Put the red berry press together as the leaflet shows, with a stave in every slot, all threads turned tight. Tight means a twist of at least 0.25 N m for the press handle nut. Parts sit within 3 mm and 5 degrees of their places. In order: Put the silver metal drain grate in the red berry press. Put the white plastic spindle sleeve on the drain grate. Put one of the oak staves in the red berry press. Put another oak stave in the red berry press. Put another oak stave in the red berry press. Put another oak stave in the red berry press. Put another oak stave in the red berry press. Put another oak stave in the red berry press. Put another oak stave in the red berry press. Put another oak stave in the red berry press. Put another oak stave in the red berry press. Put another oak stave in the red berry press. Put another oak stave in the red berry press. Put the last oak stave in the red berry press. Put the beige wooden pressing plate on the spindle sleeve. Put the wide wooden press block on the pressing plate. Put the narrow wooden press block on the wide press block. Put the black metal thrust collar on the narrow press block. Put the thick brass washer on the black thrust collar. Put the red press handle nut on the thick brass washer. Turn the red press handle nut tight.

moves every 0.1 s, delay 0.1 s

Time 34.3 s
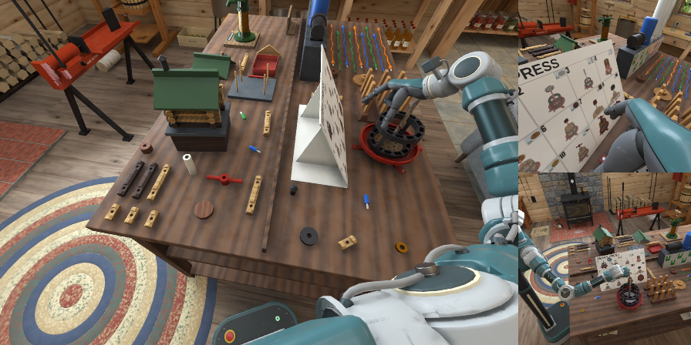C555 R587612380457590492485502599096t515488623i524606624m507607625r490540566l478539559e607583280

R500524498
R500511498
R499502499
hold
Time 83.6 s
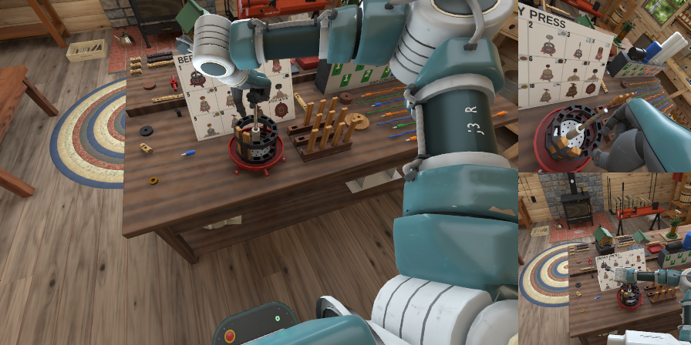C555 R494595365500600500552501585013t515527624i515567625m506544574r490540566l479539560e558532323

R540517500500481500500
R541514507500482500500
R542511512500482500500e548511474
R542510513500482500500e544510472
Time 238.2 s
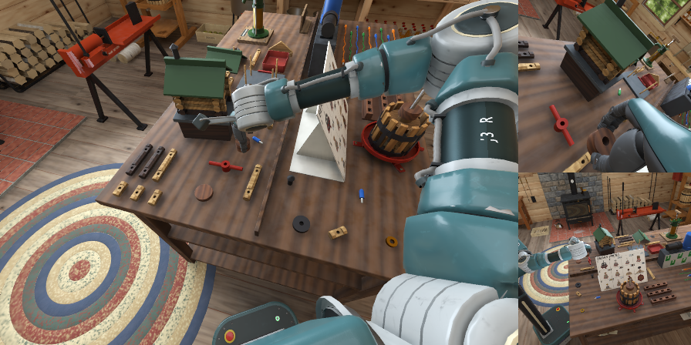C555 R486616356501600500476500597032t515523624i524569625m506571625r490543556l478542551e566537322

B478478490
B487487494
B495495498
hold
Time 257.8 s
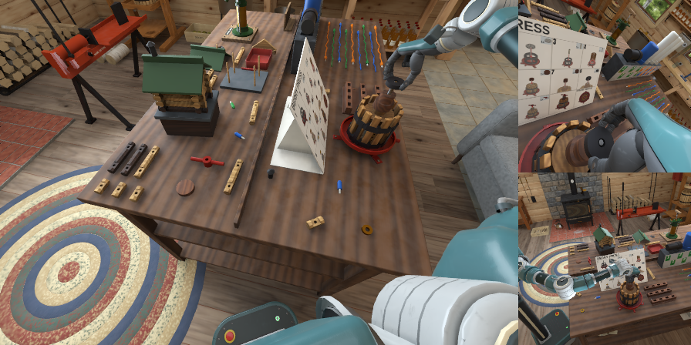C555 R601594397501600500464501593043t516516625i524574625m506573625r490543556l478542551e605548293

R499514497t501516498i499492499m500492498
R499510498t500506499i500497499m500497499
R499507498t500499500i500501500m500501500
Rt500499500i500501500m500501500
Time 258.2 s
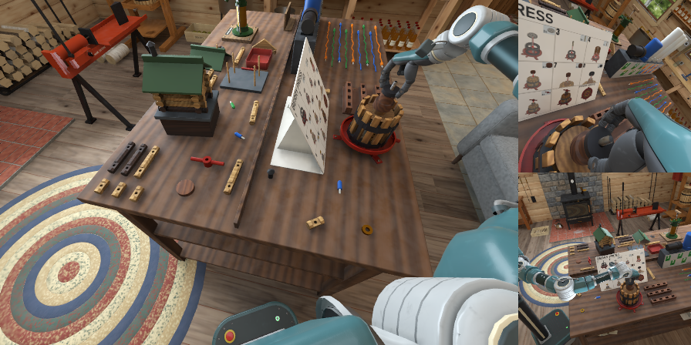C555 R601600397503600500464501593044t516515625i524575625m507574625r490543556l478542551e605550293

Rt500498500i500502500m500502500
Rt500498500i500502500m500502500
Rt500495500i500506500m500507500r500499501l500499501
Rt499497500r500499502
Rr500498506l500499504
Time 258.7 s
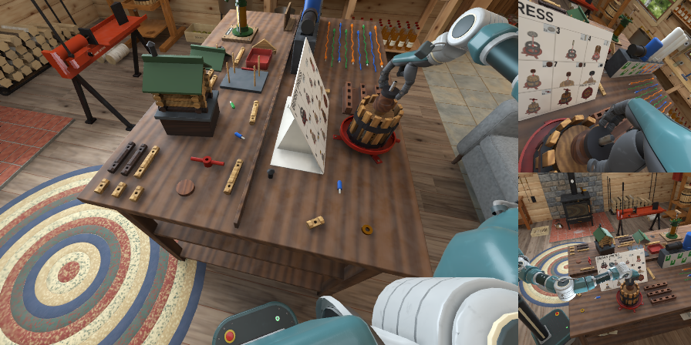C555 R601601397503600500464501593051t516512625i524579625m507578625r490543556l478542551e605550293

R498496498t499501500r500499504l501497505
R498485498r500497504l501499506
R498472497r500498503
R498461494r500499503l500501503
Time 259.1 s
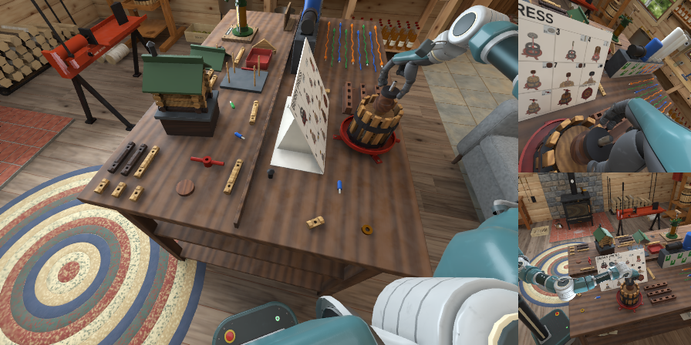C555 R601598397503600500464501593056t515511625i524582625m507582625r490540561l478539556e605550293

R496461487l500500502e504490492
R493475473
R491495461r500501501
R491512458r500501501
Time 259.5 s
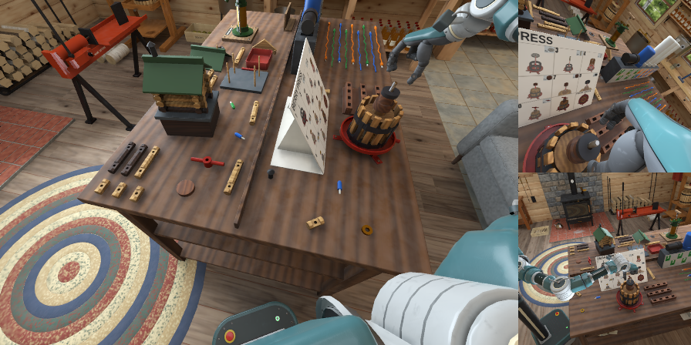C555 R600585392503600500464501593056t515511625i524582625m507582625r490539564l478539559e608547288

R491520464r500501501
R493523478
R496520490r500500501
R498511497
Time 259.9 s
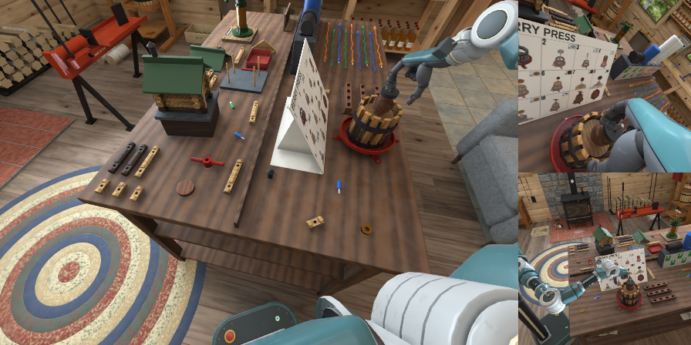C555 R596592379503600501464501593056t515511625i524582625m507582625r490540566l478539559e615552275

R499503498
hold
hold
hold
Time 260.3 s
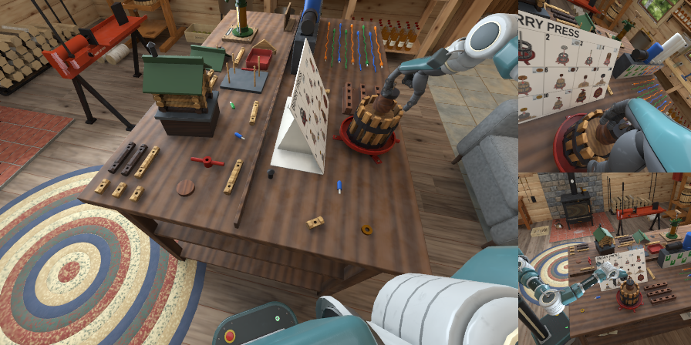C555 R596595378503600500464501593056t515511625i524582625m507582625r490540566l478539560e616553274

hold
R500499499
hold
R499499499
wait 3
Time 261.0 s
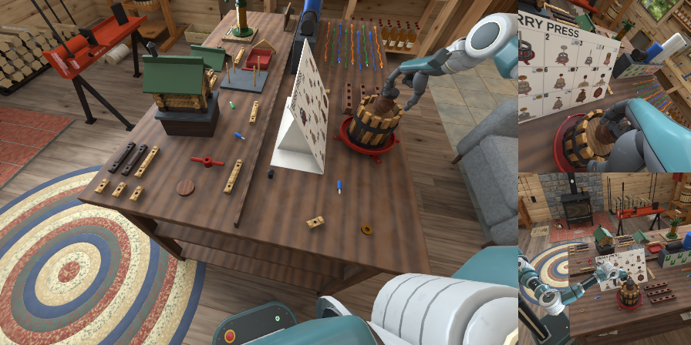C555 R596595378503600500464501593056t515511625i524582625m507582625r490540566l478539560e615553274

Rt500499500i499502500m500498499
Rt500493501i497509501m499484493
Rt500484500i495516500m498470477
Rt500480498i494516499m499466462
Rt500484497i494514497m501478462
Rt500491498i496508498
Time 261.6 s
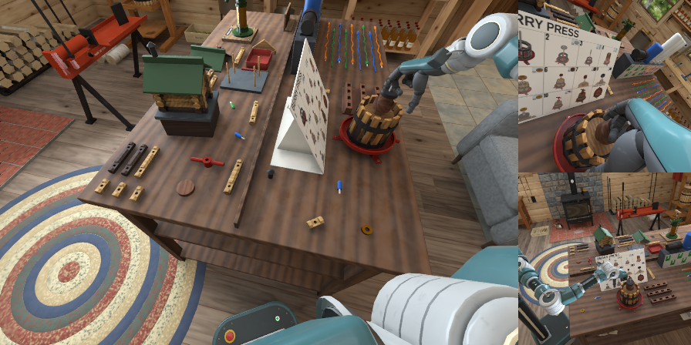C555 R596595378503600500464501593063t515497625i519598626m505552602r490540566l478539560e615553274

hold
Rm500500494
hold
hold
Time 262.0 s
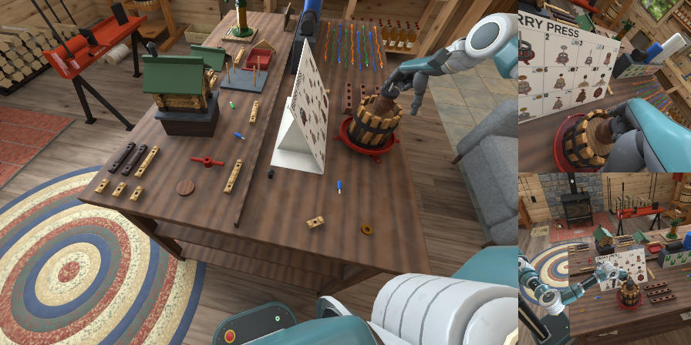C555 R596595378503600500464501593072t515488623i515606624m506543577r490540566l478539560e615553274

hold
R497507488t500509501i500496501
R494516477500499500500t500515502i500491502
R493522468t500515499i499489501e508512473
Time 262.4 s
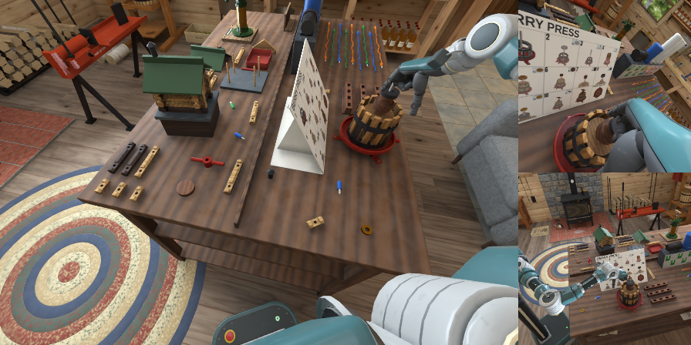C555 R596596376503600500463501593069t515490623i515605624m506543575r490540566l478539560e616553273

R492524466500498500500t500513492i500487497e507513471
R491525465500498501500t501512485i500488492e507513470
R491526466500498501500t501510485i500488485
R491527465500498500500t500505491i501489485
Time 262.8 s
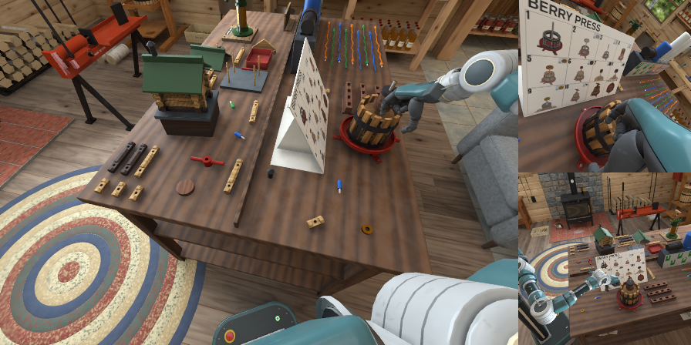C555 R593606364502600500461501592040t515510617i515587622m506543575r490540566l478539560e619558261

R491526465500498500500t500505495i500496492
R491526465i501497497
R492526465500499501500t500501500i500500499
R492526465500498501500t500504500i501495498m500500498r500500498l501500499e500506472
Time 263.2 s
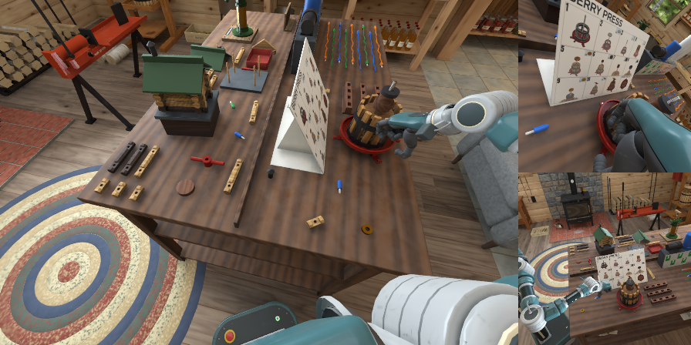C555 R589617349502600501459500591028t516517607i516578608m506543575r490540566l478539560e621561248

R491526466t500501500i500498500m501500500r500501500l501500500e499507473
R491526466500498500500t500504499i500496499m500500499r500500499e498506474
R491526465499498500500t500499500i500501501m500500501r500500501e498502474
R491526465i500501500e497502476
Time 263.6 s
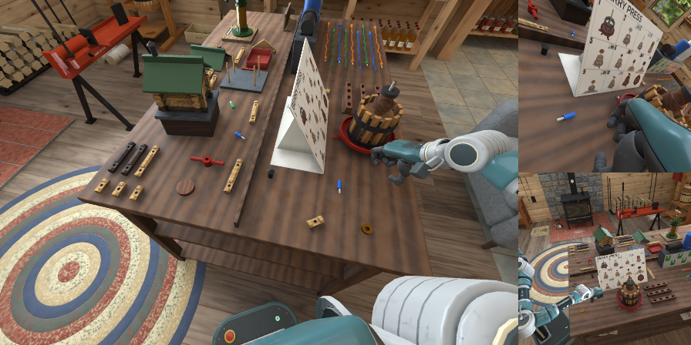C555 R586628335502600501457500590024t516520607i516574607m506543574r490540566l479539559e620563237

R491526466500498500500e496503477
R492526466
R492526466500498501500
R491527466
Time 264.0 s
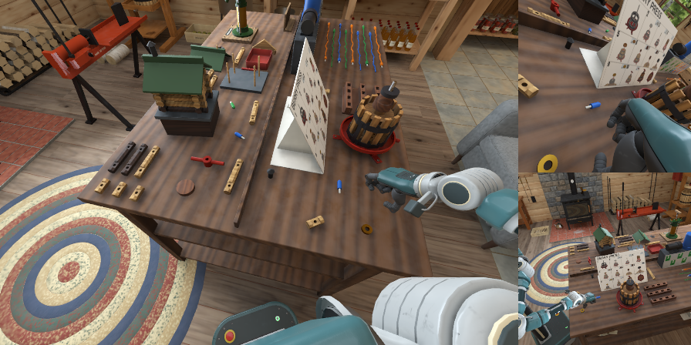C555 R583639321501600501455500589026t516519607i516575607m506543574r490540566l479539559e619564226

R491527468499498500500e495504481
R493524476e496506489
R495521486500499500500
R497513494
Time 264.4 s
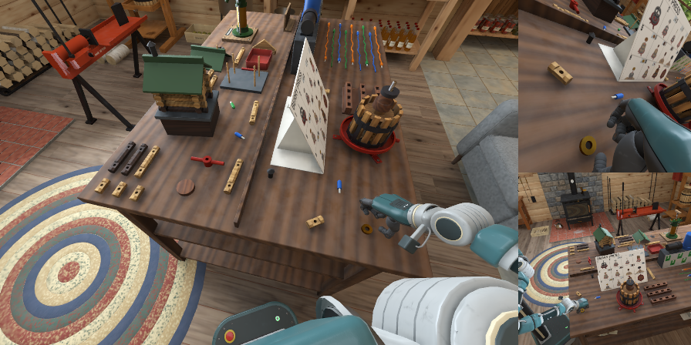C555 R580650309501600500453500588026t516519607i516575607m506543574r490540566l479539559e617565219

R499505498
R499500500
hold
R498501501
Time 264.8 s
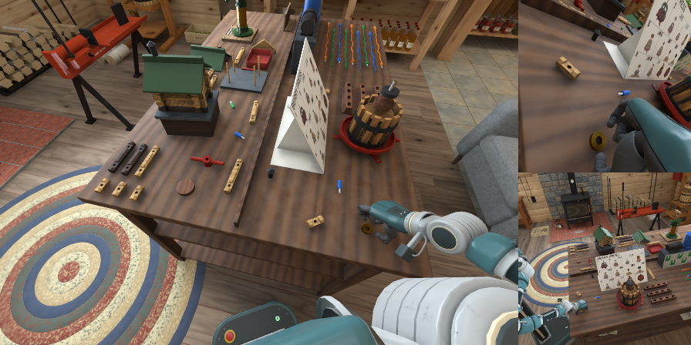C555 R580654307501600500452500588026t516519607i516575607m506543574r490540566l479539559e617565219

R498507501
R498513502
R498515502
R498513501500500500500
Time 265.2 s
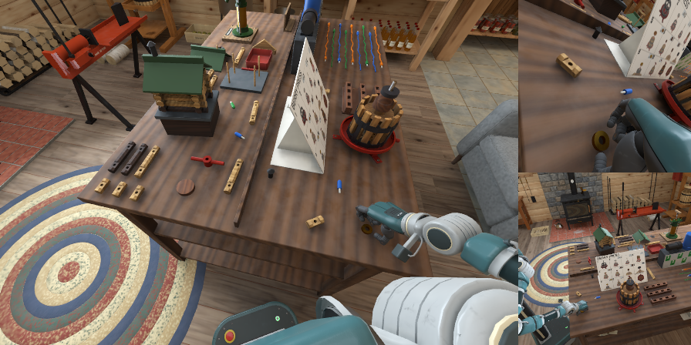C555 R579657307501600500452500588026t516519607i516575607m506543574r490540566l479539559e617567220

R498508500
hold
hold
Rt501503500i500498501
Rt501505500i500496501
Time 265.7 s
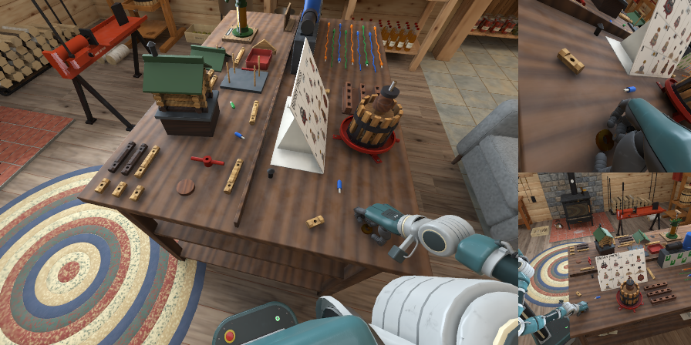C555 R579660308500600500452500588026t516519607i516575607m506543574r490540566l479539559e617568222

Ri500495501
Ri500495500
Ri501495500
Rt500501500i500495500
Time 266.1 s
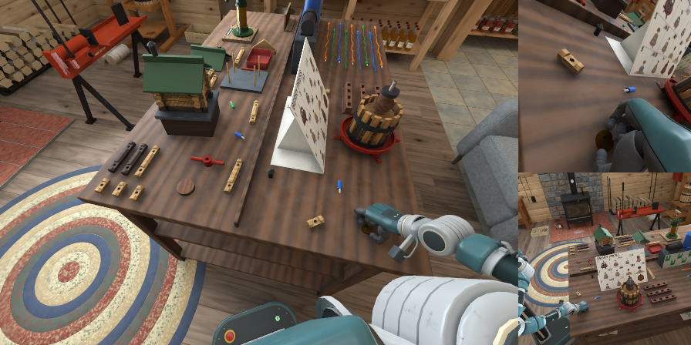C555 R579660308500600501452500588018t517524607i517570607m506543574r490540566l479539559e617568222

Rt500503500i500495501
Ri500496501
Rt500501500i500500501
Rt500501499i500498499m500500499r500500499l500500499
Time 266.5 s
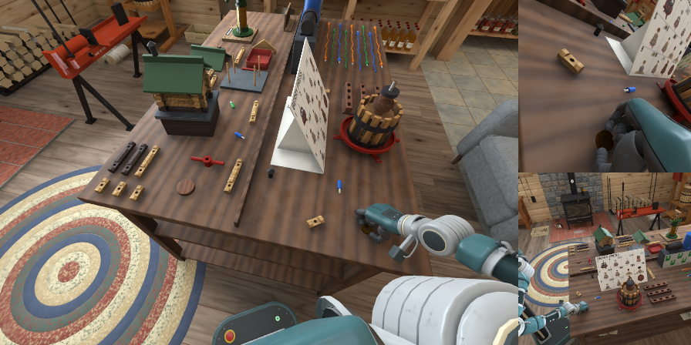C555 R579660308500600501452500588014t517525607i517566608m506543574r490540566l479539559e617568222

Rt501503498i501497498m500500497r500500497l500500497
hold
Rt501503499i501496499m500500497r500500497
Rt500502499m500500497r500500497l501500498
Rm500500497l501501498
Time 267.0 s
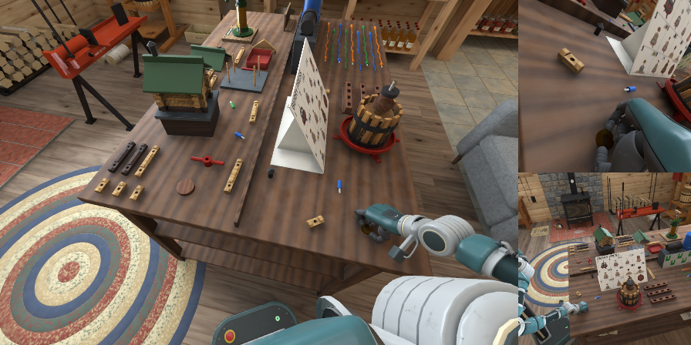C555 R579660308500600500452500588013t517527606i518566607m506543571r490540563l479539557e617568222

Rm500500497r500500497l500501498
R499500500m500500497l500500498
hold
R499499500m500501497r500501498l500501498
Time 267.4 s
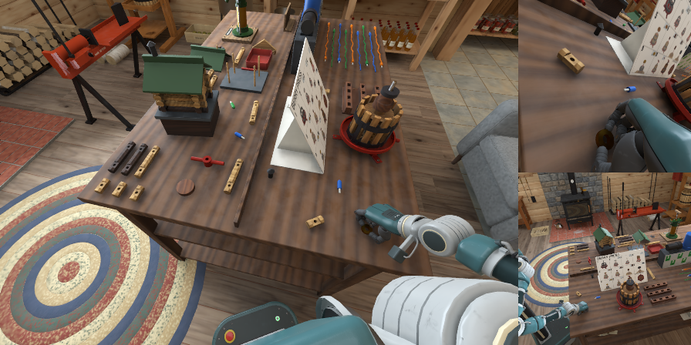C555 R579660307500600500452500588013t517527606i518566607m506544567r490540560l479540554e617568222

R499498500
R499497500e500499499
R498494500i500495499r499502499e499500498
R498482501500501500500e499495493
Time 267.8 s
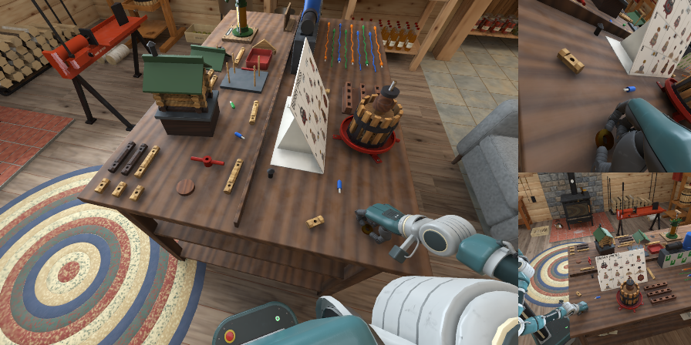C555 R579659307500600500452500588014t517527606i518566607m506545564r490541558l478541552e617568222

R499469502e499489490
R500458507500502500500
R502452514500503500500
R504453524500503500500e503491507
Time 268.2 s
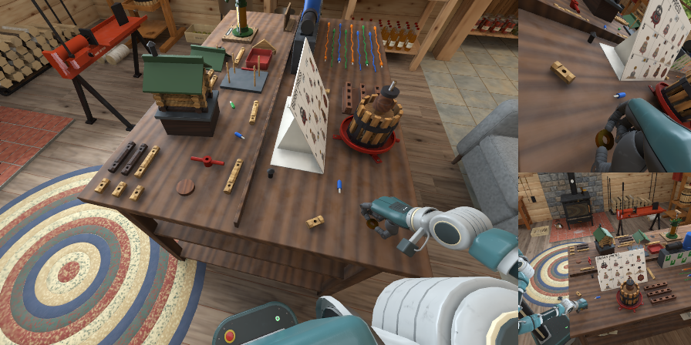C555 R580648309500600500454500589014t517527606i517566608m506545564r490542557l478541552e616564218

R506458532500503500500e505497516
R508464540500503500500e507501527
R509469544499503500500e508500535
R510472546500504500500e507498538
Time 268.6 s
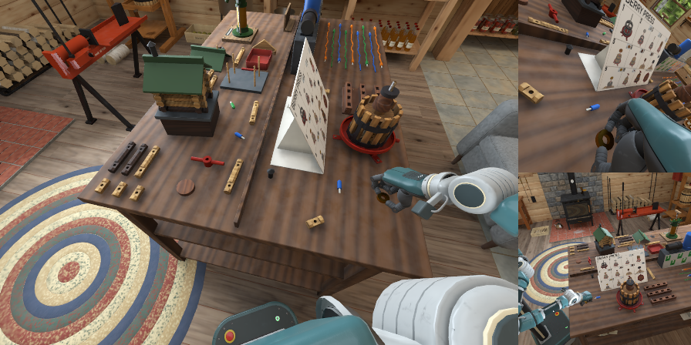C555 R583630321500600500458500591014t517527606i517566608m506545564r490542557l478541552e618562224

R510473546500504500500e505498540
R510473546500503500500
R510472546501503500500
R510473545501503499500
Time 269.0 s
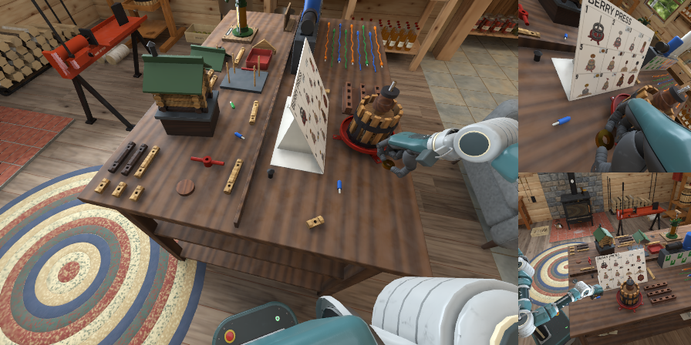C555 R587619340500600499463501593014t517527606i517566608m506545564r490542557l478541552e621561240

R510473545500504499500
R510473545500504499500
R510473545500503500500
R510472545501503500500
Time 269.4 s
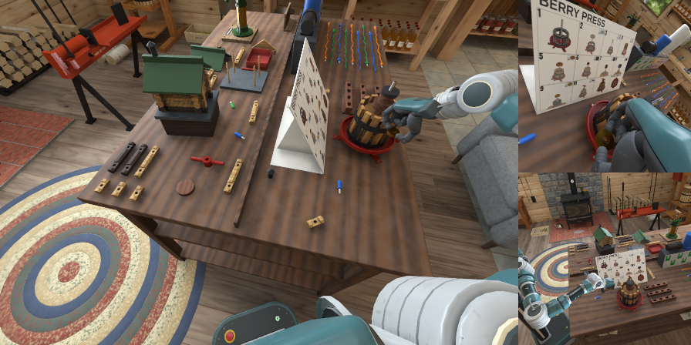C555 R592608360500600499467501595014t517527606i517566608m506545564r490542557l478541552e620558257

R510472545501503499500
R510472544501504499500
R510472544501504500500
R511474545500503500500
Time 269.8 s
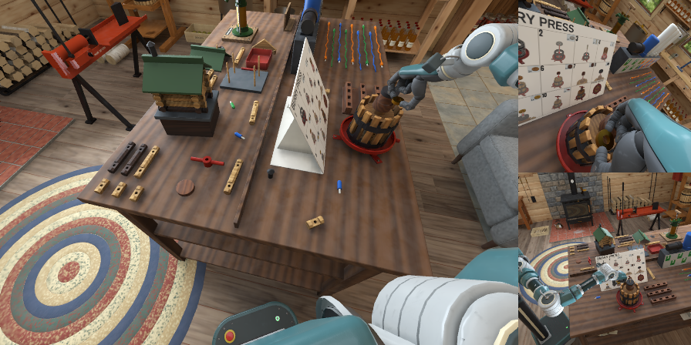C555 R597597379500600499472501596014t517527606i517566608m506545564r490542557l478541552e615553275

R510480543500503499500e473484545
R507497530501503499500
R504510514
R503513502
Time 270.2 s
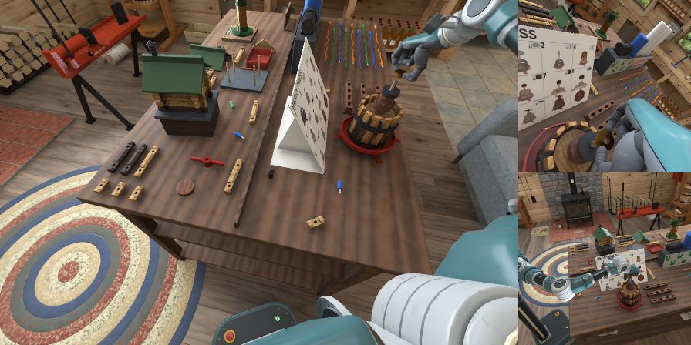C555 R601589396500600499476501597014t517527606i517566608m506545564r490542557l478541552e606547291

R501505499
hold
hold
R498499498500501500500
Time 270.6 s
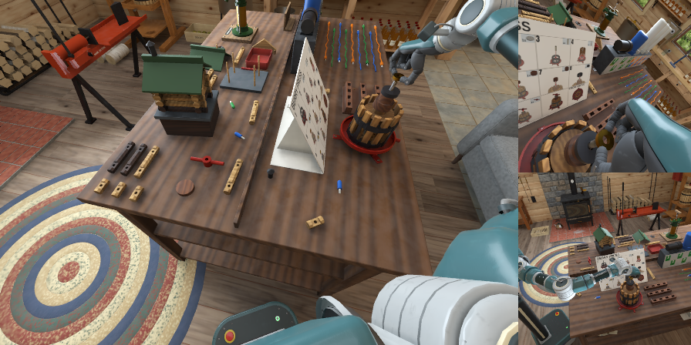C555 R602593398500600500476500597014t517527606i517566608m506545564r490542557l478541552e606548292

R499499498
R499500497
R499502497
R498504497t499502499i501495497
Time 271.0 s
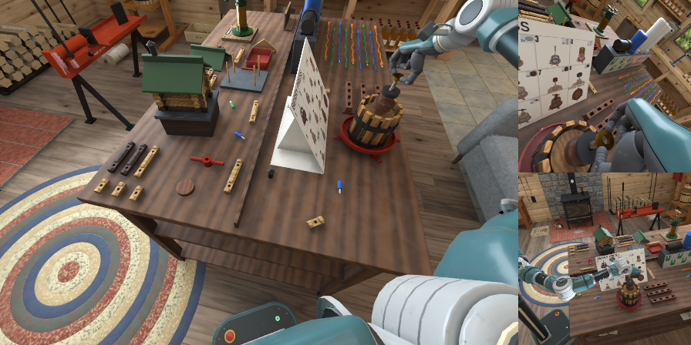C555 R602593398500600500477500597014t517527606i517566608m506545564r490542557l478541552e606548292

R498505497
R499505497
R500505498
R499504498
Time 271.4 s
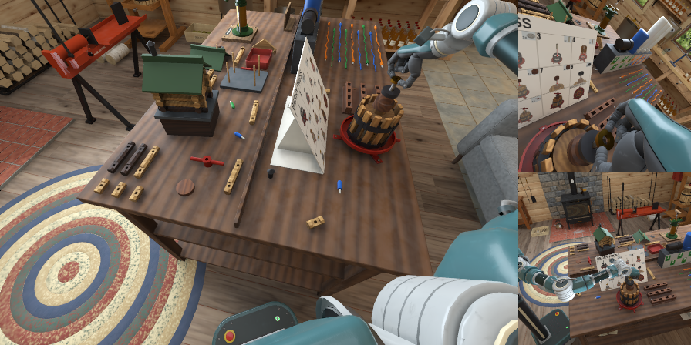C555 R601595397500600500477500597013t517527607i517565607m506545564r490542557l478541552e606549291

hold
hold
hold
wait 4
R499505498
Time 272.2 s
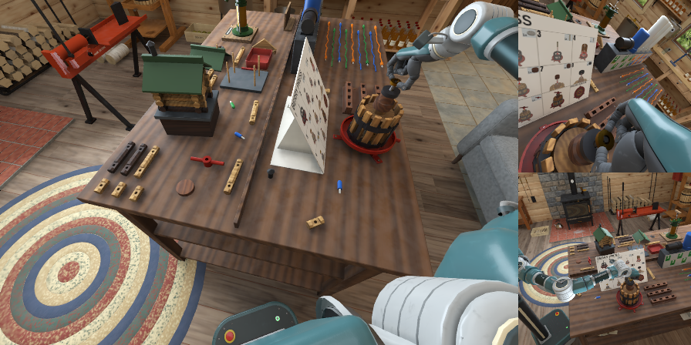C555 R601597397500600500477500597013t517527607i518565607m506545564r490542557l478541552e606549291

R499511498500500501500
R499512498
R499508498500500501500
hold
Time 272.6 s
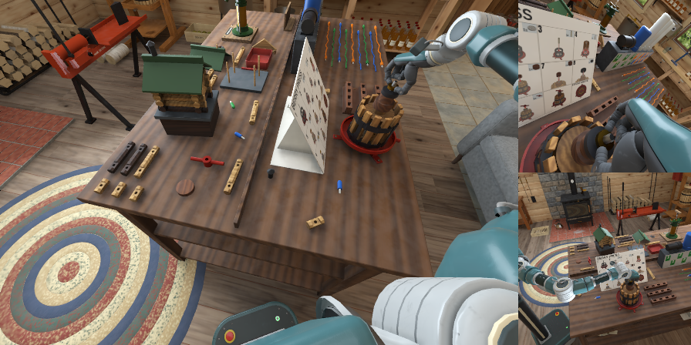C555 R601601397499600499477500597013t517527607i518565607m506545564r490542557l478541552e606550291

R499500498
hold
hold
Rt499501500i501497501m500500501
Rt501498507i499505511m500497511
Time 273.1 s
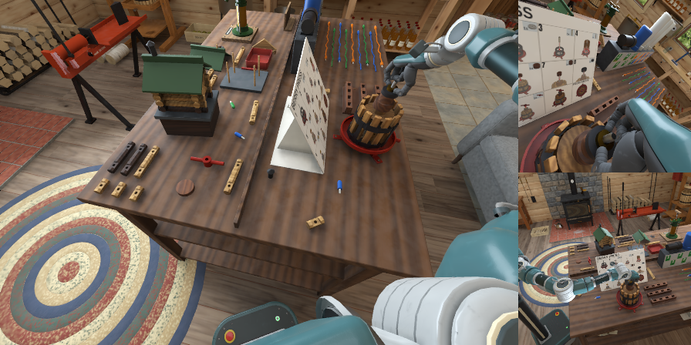C555 R601602397499600499477500597013t517527607i518565607m506545564r490542557l478541552e606551291

Rt500483516i499520518m499504536r500500502l500500501
Rt498471516i502535515m498538556r500499504
Rt498468509i505538508m499557549r501497505l501498505
Rt499478501i505524500m500552525r500498506l500499503
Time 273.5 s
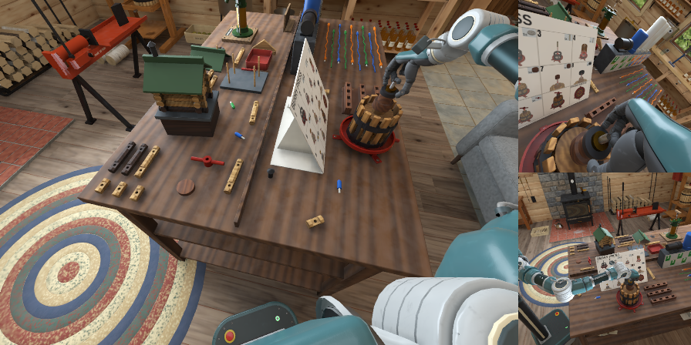C555 R602600398498600501477499597054t516505624i518590627m505557611r490542560l478541553e607550293

Ri504508498m502543511r500499505
Rt500495499i502504499l500500502
Rm501514499
Rm500505500
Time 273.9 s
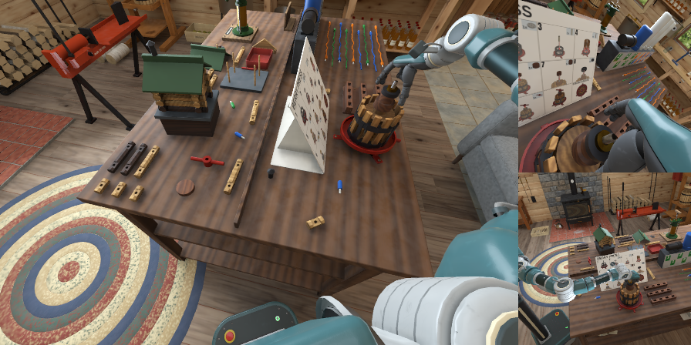C555 R602602397499600499477501597096t515489623i523606624m506603625r490540566l478540557e606551291

Rm500502500l500500502
R499497497t500501500i500495501m500497500l501499502
R496488498t500507501i500490501m500492500
R490476497500501500500t500512501i500485501m500487500
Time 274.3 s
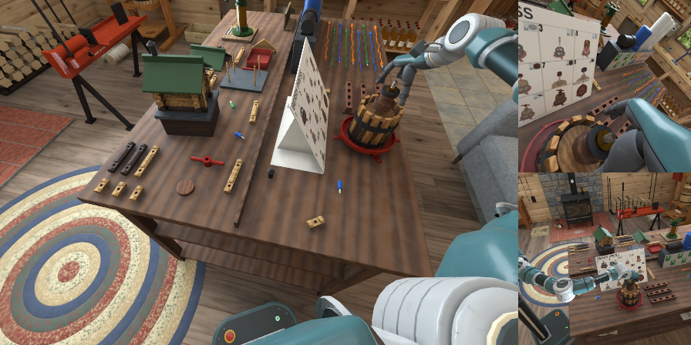C555 R601601397499600499477500597096t515489623i523603625m506605625r490540566l479539560e606551291

R475473494500502500500t500515501i500488500m500487500
R458479490500503500500t500513500i500488500m500487500
R447484489500504500500t500512500i500488500m500488500e501493498
R445486489500504500500t500507500i500495500m500488500
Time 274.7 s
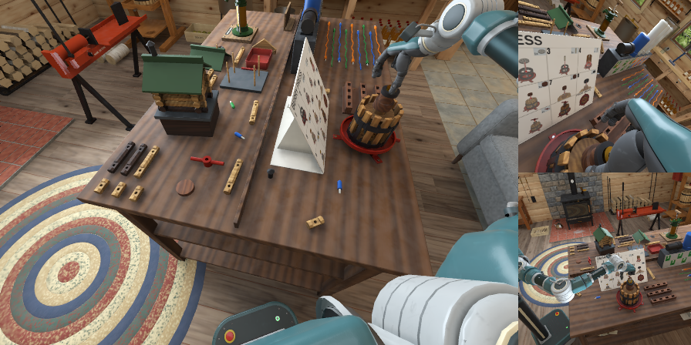C555 R589592395499600500480500598067t515506624i523586625m506589625r490540566l479539560e607549290

R446487489500504500500t500506500i500495500m500495500
R446487488499504500500t500504500m500495500
R446487488499504500500t500504500
R446486489500504500500t500502500m500498500e489490513
